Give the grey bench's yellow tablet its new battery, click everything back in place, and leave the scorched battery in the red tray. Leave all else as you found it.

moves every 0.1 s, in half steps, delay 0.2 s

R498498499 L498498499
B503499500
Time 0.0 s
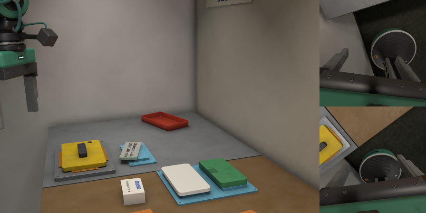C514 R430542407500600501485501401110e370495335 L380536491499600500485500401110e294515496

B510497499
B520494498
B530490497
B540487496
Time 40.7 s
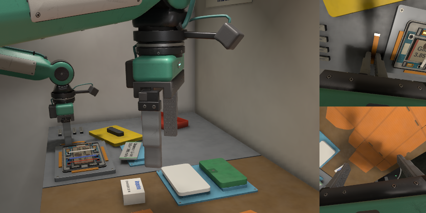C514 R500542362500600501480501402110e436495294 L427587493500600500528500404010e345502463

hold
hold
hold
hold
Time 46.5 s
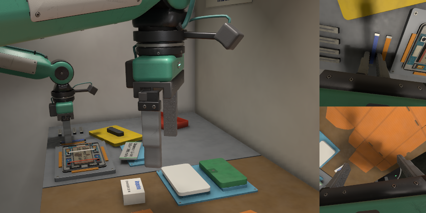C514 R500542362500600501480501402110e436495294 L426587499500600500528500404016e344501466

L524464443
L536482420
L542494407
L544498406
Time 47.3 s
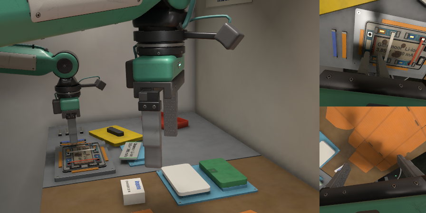C514 R500542362500600501480501402110e436495294 L437579473500600500528500404016e348506454

L501516496
L497508500
hold
hold
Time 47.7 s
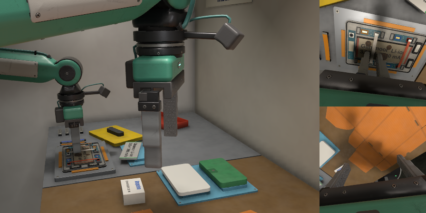C514 R500542362500600501480501402110e436495294 L440583467500600500528500404016e351508450

L498500499500500500484
hold
hold
hold
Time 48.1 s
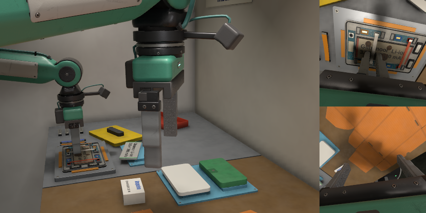C514 R500542362500600501480501402110e436495294 L440583467500600500528500404007e351508450

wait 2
L498492499
L498484499
L498482499
L498480503
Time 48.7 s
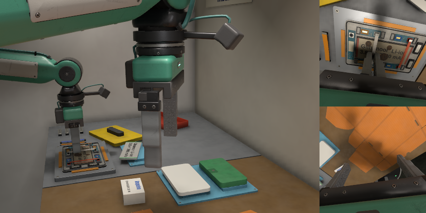C514 R500542362500600501480501402110e436495294 L440583467500600500528500404006e351508450

L493476513
L487478525
L475486551
L466494574
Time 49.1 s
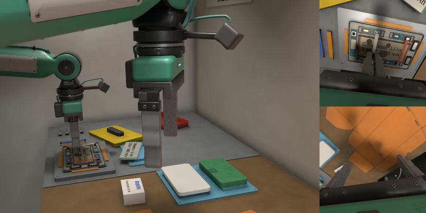C514 R500542362500600501480501402110e436495294 L440579468500600500528500404006e350507451

L459498587
L456500592
L458500593
L458502588
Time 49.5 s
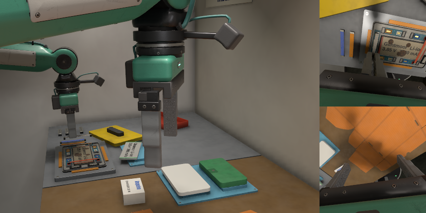C514 R500542362500600501480501402110e436495294 L434577482500600500528500404006e346504459

L464514577e493486530
L471528561
L484536533
L493536510
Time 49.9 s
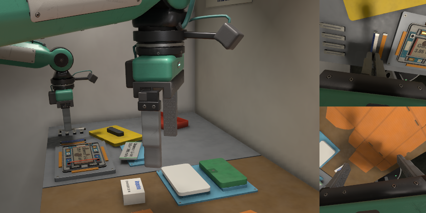C514 R500542362500600501480501402110e436495294 L426579500500600500528500404006e342499468

L498528499
L500516497
L498508499
L498502499
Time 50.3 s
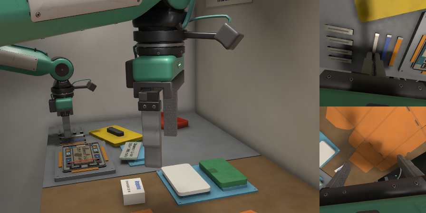C514 R500542362500600501480501402110e436495294 L424586505500600500528500404006e344500469

hold
hold
L498500499500500500510
hold
hold
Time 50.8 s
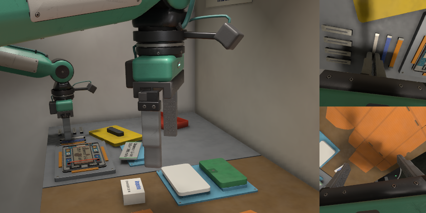C514 R500542362500600501480501402110e436495294 L424587505500600500528500404006e344500469

hold
L497492498
L497480498
L502466487
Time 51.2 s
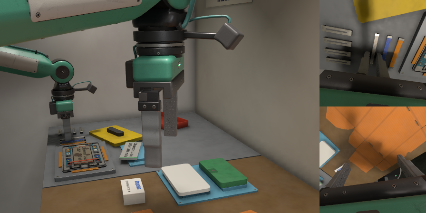C514 R500542362500600501480501402110e436495294 L424587505500600500528500404016e344500469

L512458467
L522464439
L531482416
L538494404
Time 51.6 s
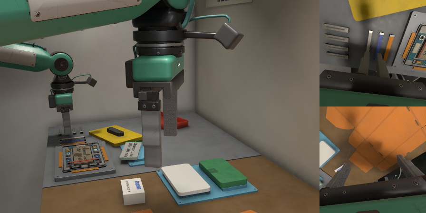C514 R500542362500600501480501402110e436495294 L426580500500600500528500404016e343499468

L541498399
L538498399
L537500401
L538498399e529524439
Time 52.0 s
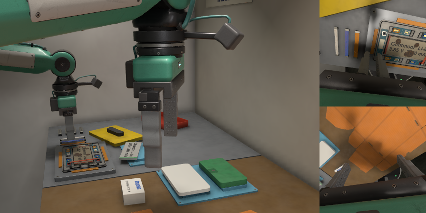C514 R500542362500600501480501402110e436495294 L434579480500600500528500404016e345503459

L538498399
L535502407
L531508423
L519516450
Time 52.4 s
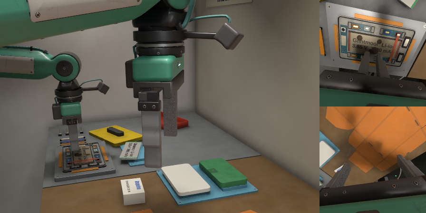C514 R500542362500600501480501402110e436495294 L442579458500600500528500404016e350508446

L506522477
L499518494
hold
hold
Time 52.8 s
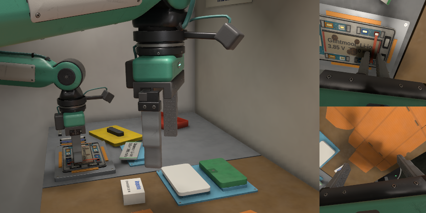C514 R500542362500600501480501402110e436495294 L445583449500600500527500404016e354510440

L499500502500500500494
hold
L500500500500500500497
hold
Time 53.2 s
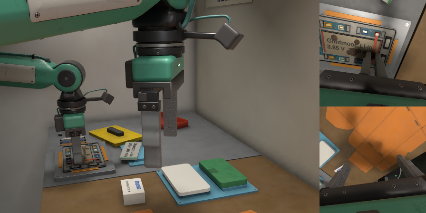C514 R500542362500600501480501402110e436495294 L445583449500600500527500404009e355510440

L498500499500500500497
hold
hold
L498500499498500499504
